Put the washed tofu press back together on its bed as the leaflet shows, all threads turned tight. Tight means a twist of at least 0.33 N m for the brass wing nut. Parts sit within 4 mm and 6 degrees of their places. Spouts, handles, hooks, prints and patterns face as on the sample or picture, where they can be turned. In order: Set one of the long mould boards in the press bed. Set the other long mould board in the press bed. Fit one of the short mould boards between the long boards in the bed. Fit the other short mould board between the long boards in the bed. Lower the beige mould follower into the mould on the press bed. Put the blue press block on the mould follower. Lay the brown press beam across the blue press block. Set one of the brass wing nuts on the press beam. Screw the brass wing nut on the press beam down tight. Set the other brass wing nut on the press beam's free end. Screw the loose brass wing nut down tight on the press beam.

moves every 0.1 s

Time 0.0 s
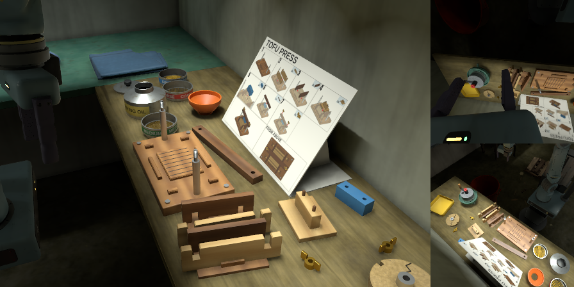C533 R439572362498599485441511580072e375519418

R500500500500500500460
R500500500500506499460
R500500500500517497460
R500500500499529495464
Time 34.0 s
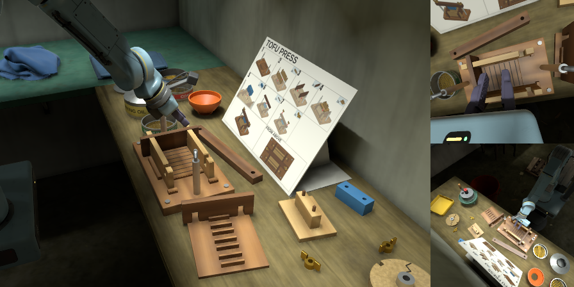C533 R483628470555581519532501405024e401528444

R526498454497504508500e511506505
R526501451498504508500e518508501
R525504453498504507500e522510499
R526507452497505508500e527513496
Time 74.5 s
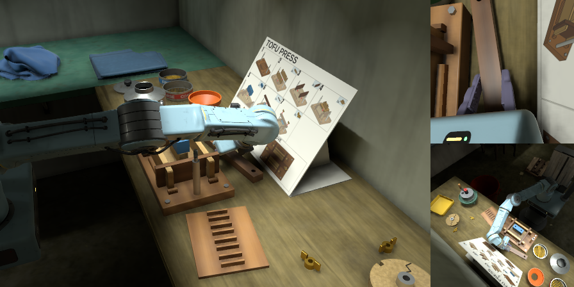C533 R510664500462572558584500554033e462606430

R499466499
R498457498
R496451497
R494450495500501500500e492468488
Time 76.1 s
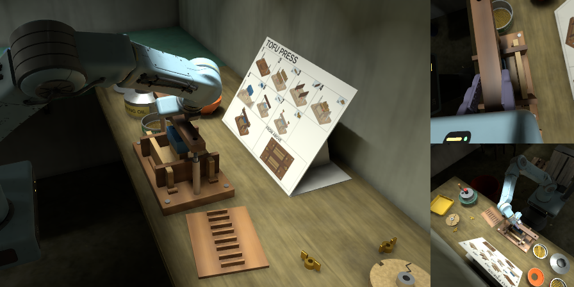C533 R478626479473572564592501538033e437558396

R500500500
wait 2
R500502500
R501505500
R501506500
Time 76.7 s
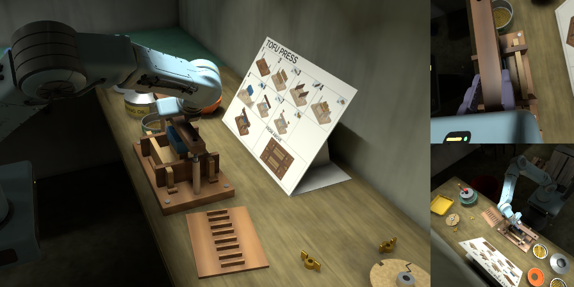C533 R478627479473572564592501538033e437558396

R500506500
R499506500
R500505500
hold
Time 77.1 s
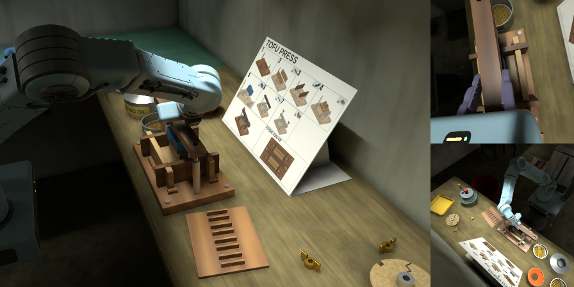C533 R479630479472572564592501538033e438560396

hold
R500500500
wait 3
R500504500
R500509500
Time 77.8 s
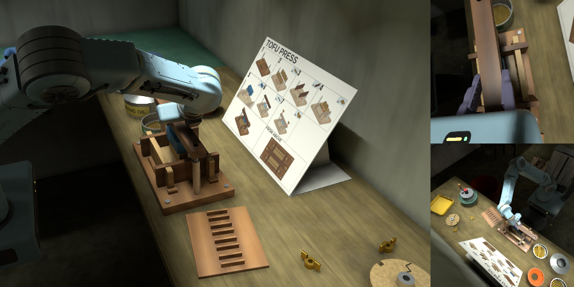C533 R479631479473572564592501538033e439560396

R500510500
R500509500
R500507500
R500505500
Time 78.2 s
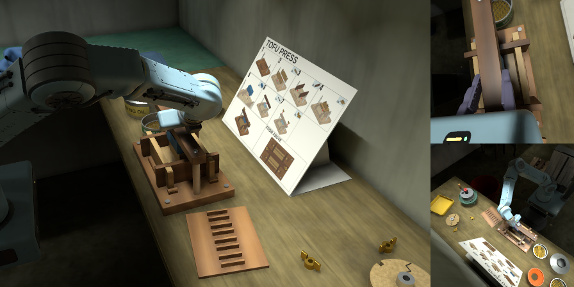C533 R479635479473572564592501538033e440562396

hold
hold
R500500500
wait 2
R500500500500500500515
R501498500
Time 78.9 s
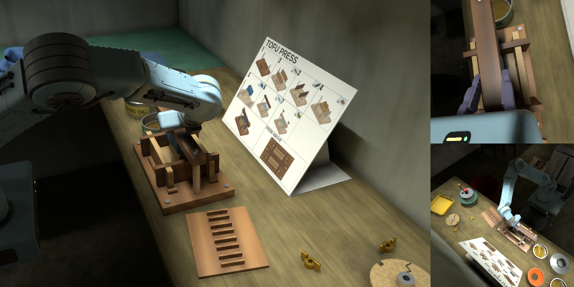C533 R479636479473572564592501538034e440562396

R502493500
R504487498500501500500
R512483488500505500500
R521480476500510500500e489492487
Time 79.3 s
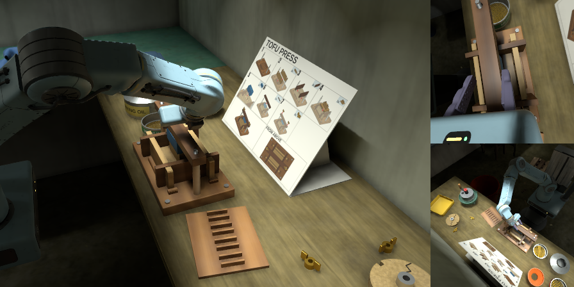C533 R481630477475572565594501535048e438560396

R529484465499514500500e489494482
R533489460499517500500e490496482
R536493458500518500500e492499484
R537495457500518500500e493501485
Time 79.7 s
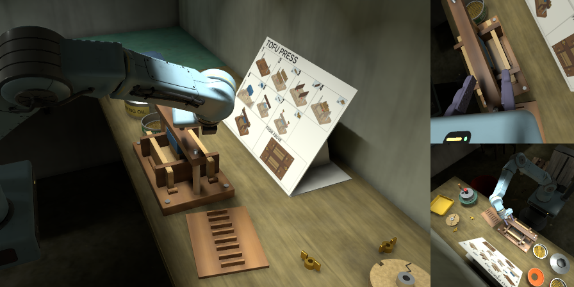C533 R495625460491572568599501512048e434558388

R536497458500518500500e496503487
R536498457499518500500e497504489
R536499456499518500500e499506490
R536500458500517499516
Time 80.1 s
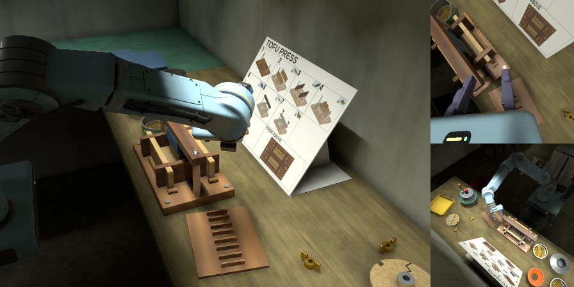C533 R511624441509573568599502484048e433560383

R536501457500518499500
R537502455499518500500
R536504456499518500500
R536506456499518500500e509516494
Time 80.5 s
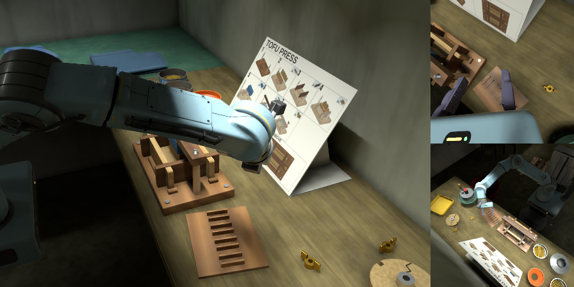C533 R527624421527573562591501459064e435564381

R535509457499518499500
R535513457500518499500
R534518459500517500500
R532523461499516500500
